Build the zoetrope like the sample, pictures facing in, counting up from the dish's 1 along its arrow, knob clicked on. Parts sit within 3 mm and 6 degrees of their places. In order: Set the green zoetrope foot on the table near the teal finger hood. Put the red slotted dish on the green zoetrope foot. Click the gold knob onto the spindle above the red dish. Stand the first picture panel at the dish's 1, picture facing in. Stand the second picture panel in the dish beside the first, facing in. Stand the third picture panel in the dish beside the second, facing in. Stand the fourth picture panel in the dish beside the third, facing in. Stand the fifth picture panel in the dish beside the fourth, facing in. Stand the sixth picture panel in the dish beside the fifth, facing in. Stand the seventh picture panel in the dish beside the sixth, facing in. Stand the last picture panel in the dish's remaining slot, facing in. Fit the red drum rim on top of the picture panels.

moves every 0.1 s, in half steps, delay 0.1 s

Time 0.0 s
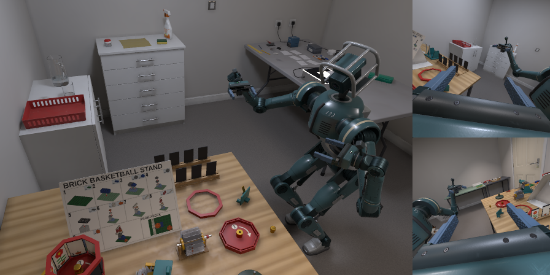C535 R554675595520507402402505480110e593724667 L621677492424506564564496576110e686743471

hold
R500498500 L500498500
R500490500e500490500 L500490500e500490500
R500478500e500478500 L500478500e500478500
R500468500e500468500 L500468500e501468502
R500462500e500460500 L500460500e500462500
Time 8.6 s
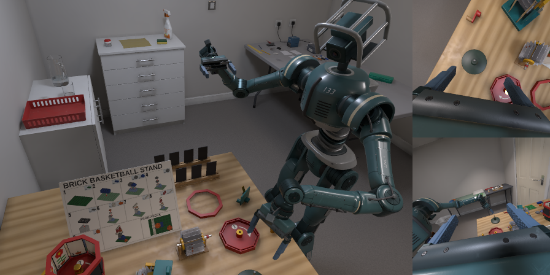C535 R517619535528507404404505473110e550669609 L551713394469593481447500585099e643667409

L491566467500524500460
L486564476500514500460
L484554487500506500460
L489532495500500500460
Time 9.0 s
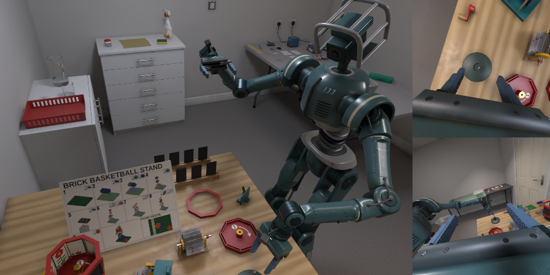C535 R517619535528507404404505473110e550669609 L548726388467593485458500591063e641670411

L496510498500500500467
hold
hold
hold
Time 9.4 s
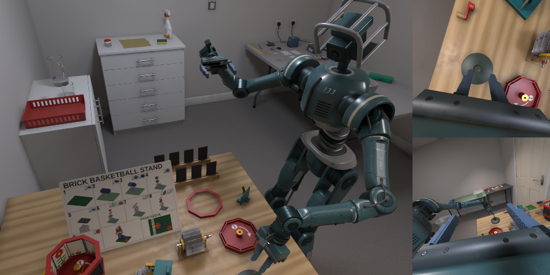C535 R517619535528507404404505473110e550669609 L548727388467593485458500591030e640671411

L500524493
L498548487
L492556489
L486548490
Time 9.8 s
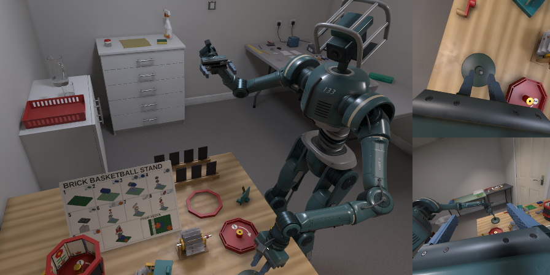C535 R517619535528507404404505473110e550669609 L547735386467593485458500591030e638673413

L489528495500500503500
hold
hold
L502498499500498500470
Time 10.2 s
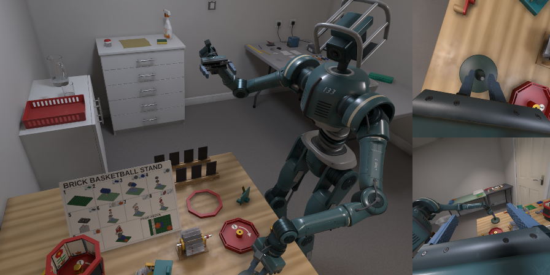C535 R517619535528507404404505473110e550669609 L546739385466593485458500591030e636675414

L500500500
hold
hold
hold
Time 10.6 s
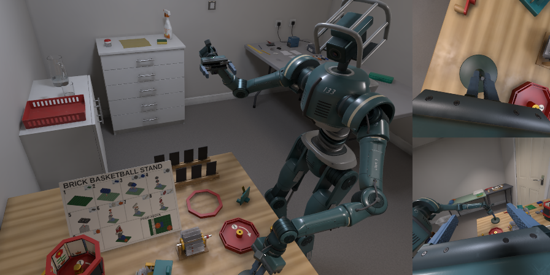C535 R517619535528507404404505473110e550669609 L546739385466593484457500590008e636675414

hold
hold
hold
R479490512500504500500 L502468499
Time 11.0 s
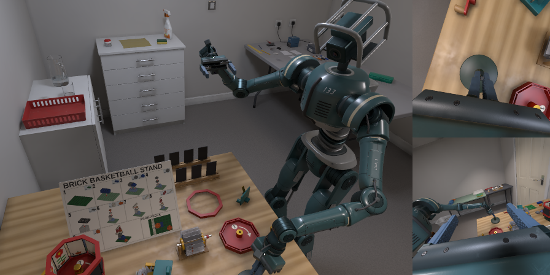C535 R517619535528507404404505473110e550669609 L546739385467593483457501590008e636675414

R457478526500510500500 L501436502503502500500
R440466540500514500500 L495394511
R432464550500516500500 L493368532497506507500
R435484546498516501500 L495386562499512506500
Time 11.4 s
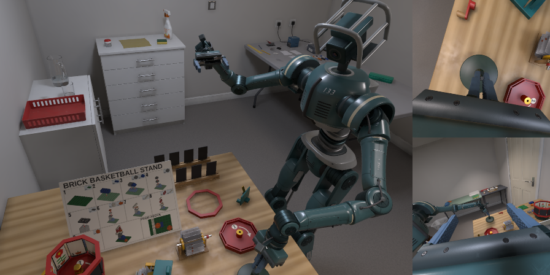C535 R507614540521508402402505480110e548664610 L547727387468594485458500591008e638671412

R448510534498512501500 L496420588498516504500
R469530519500508500500 L496456608500518503500
R488536511 L493472615501520504500
R499524506 L495482618501520504500
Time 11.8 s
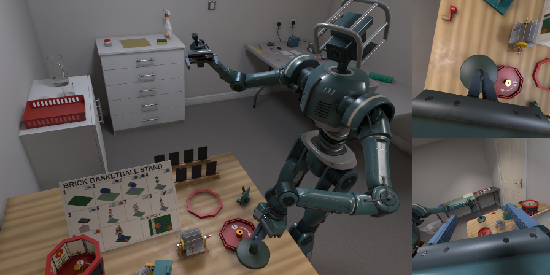C535 R497618546513507401401505487110e548661612 L546714409466593490471500596008e640669410

L497486617500520503500
R501500502 L497488617500520503500
L497488617500520503500
L497488617501520502500
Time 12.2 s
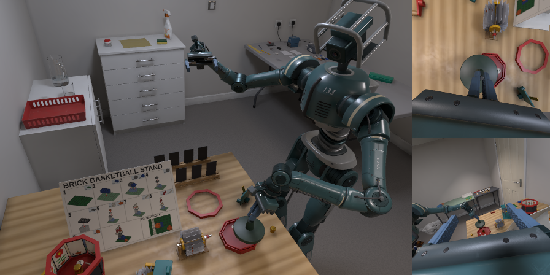C535 R497619546513507401401505488110e548662612 L545714431464593494483500599008e638672412

L499490616501520502500
L499488616501520502500
L500490618501520502500
L500490618501520502500
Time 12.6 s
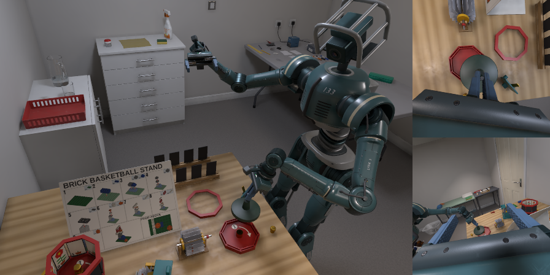C535 R497619546513507401401505488110e548662612 L545714455464593499498500600008e630677418

L499490616501520502500
L499490616501520502500
L500490615501520502500
L501490616501520502500e452522561
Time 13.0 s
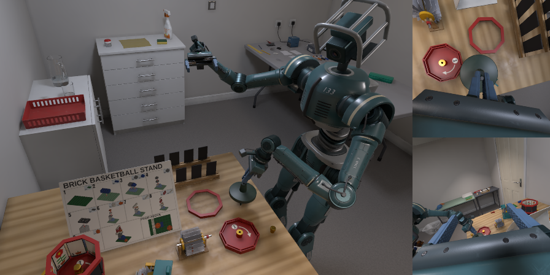C535 R497619546513507401401505488110e548662612 L544714483464593505515500599008e617682430

L500490615501520502500e451520566
L500494618503520500500e451514566
L499500613503520500500
L500518598501518502500
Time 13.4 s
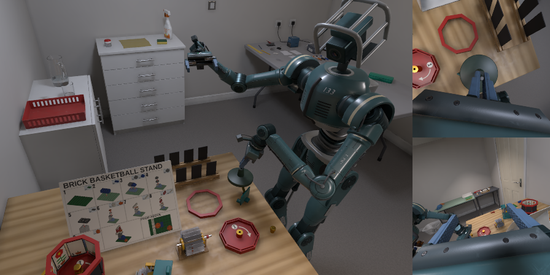C535 R497619547513507401401505488110e548662612 L544715508465593511529500596008e607686444

L501538578501514502500
L504554551
L504560529502504499500
L504560512
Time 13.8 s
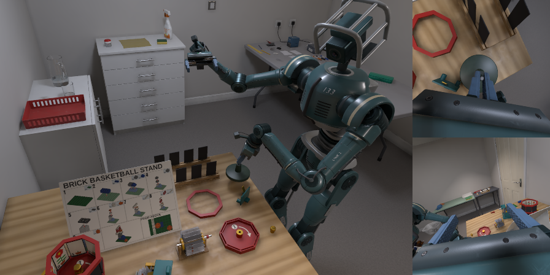C535 R497619547513507401401505488110e548662612 L544727520465593513536500593008e606690452

L502552503
L502526499
hold
hold
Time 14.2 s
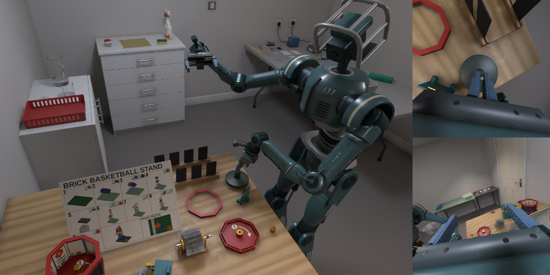C535 R497619547513507401401505488110e548662612 L544735521466593513536500593008e608692453

R503500500 L503490500
hold
hold
L504490502
hold
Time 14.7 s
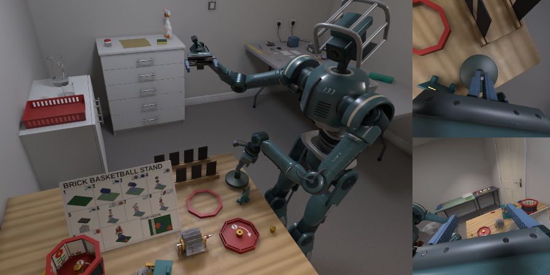C535 R497619547513507401401505488110e548662612 L544735521466593514536500593008e608692453

hold
hold
hold
L502496499
L502500499
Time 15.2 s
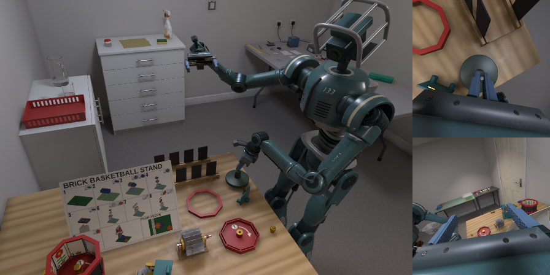C535 R497619547513507401401505488110e548662612 L544735521466593514536500593008e608692453

L502502499
L501500502
L501502502
L503502500
